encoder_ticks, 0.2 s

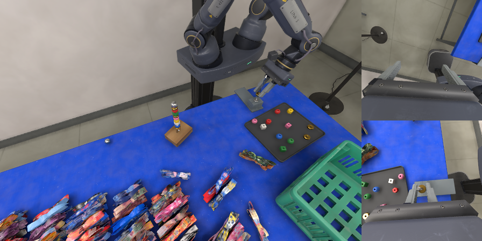R joints -30 45 -3 101 -39 72 -26, 408 -125 92, -10 -49 -86, -98 19 1, 22. L joints 11 7 -3 79 -19 89 -14, 406 400 323, 0 0 -100, 0 -100 0, 110. Torso joints 537. Base. Camera 698 -641 607, -54 25 -80, 51 86 -8
1707,2559,2009,3195,1603,2869,1753,22,2169,2130,2016,2941,1831,3066,1888,110,537,0,0,2048

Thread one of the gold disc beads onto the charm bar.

1714,2590,2003,3203,1591,2830,1772,18,2169,2130,2016,2942,1831,3066,1888,110,537,0,0,2048
